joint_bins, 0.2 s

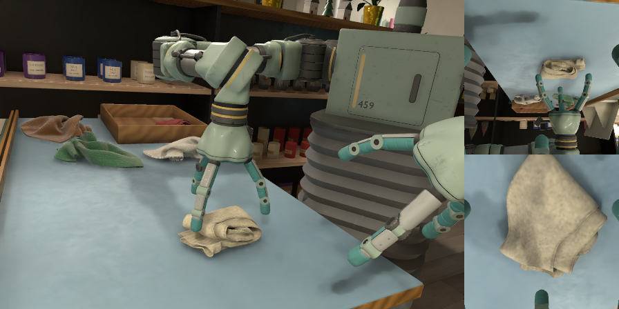R joints 85 40 -86 104 -131 112 142, 493 -192 53, 0 -1 -100, 41 91 0, 142, tips 0 -82 146, 71 41 147, -71 41 146. L joints 91 25 -88 63 -84 104 7, 556 67 152, -30 -57 -77, 94 -6 -32, 142, tips 0 82 147, 71 -41 147, -71 -41 147. Torso joints 286. Base. Camera 996 91 320, -85 -45 -28, -50 86 10

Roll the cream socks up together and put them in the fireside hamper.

126 128 128 128 127 126 129 255 128 128 128 128 128 128 128 128 128 128 128 128 128 128 128 128 255 128 128 128 128 128 128 128 128 128 128 128 128 128
